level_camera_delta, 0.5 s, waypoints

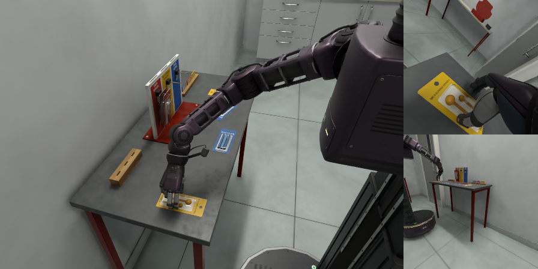R -82 656 504, 0 100 0, -27 0 -96, 46, tips 13 9 104, 20 68 105, 5 68 106, -8 34 56, -18 33 50. Base. Camera 1459, -1 62 78, 100 1 0

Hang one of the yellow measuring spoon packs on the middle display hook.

R500509500500500500478t500511499i500493500m500493499r500500498l500500499
